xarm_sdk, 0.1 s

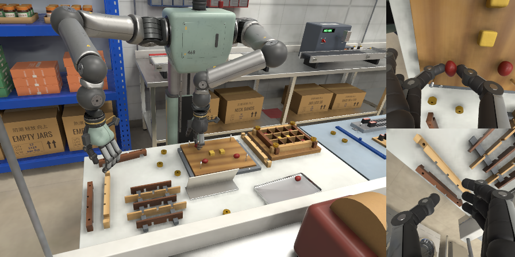R 519 -476 173, 0 0 -100, 64 76 0, 36, tips 0 -27 145, 23 26 147, 0 26 147, -23 26 147. L 332 -74 56, -4 0 -100, 100 0 -4, 16, tips 0 18 145, 23 -87 141, 0 -16 147, -23 -87 141. Base. Camera 1255 -424 713, -82 29 -50, 31 95 4
right.set_servo_cartesian([518.7, -476.4, 173.4, 179.8, 0.0, 139.9])
right.set_gripper_position(242)
right.move_thumb(0.0, -27.3, 144.5)
right.move_index(23.0, 26.3, 146.5)
right.move_middle(0.0, 26.3, 146.5)
right.move_ring(-23.0, 26.3, 146.5)
left.set_servo_cartesian([332.1, -74.5, 56.4, -177.9, 0.0, 89.9])
left.set_gripper_position(105)
left.move_thumb(0.0, 17.8, 144.5)
left.move_index(23.0, -86.6, 140.6)
left.move_middle(0.0, -15.5, 146.7)
left.move_ring(-23.0, -86.9, 140.8)
base.move(0.0, 0.0, 0.0)

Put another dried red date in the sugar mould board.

right.set_servo_cartesian([518.8, -476.3, 173.3, 179.8, -0.1, 139.9])
right.set_gripper_position(239)
right.move_thumb(0.0, -27.5, 144.5)
right.move_index(23.0, 26.0, 146.5)
right.move_middle(0.0, 26.0, 146.5)
right.move_ring(-23.0, 26.0, 146.5)
left.set_servo_cartesian([331.6, -73.8, 43.6, -177.8, -0.1, 90.0])
left.set_gripper_position(5)
left.move_thumb(0.0, 13.9, 143.1)
left.move_index(23.0, -86.2, 140.8)
left.move_middle(0.0, -9.7, 144.2)
left.move_ring(-23.0, -86.8, 140.8)
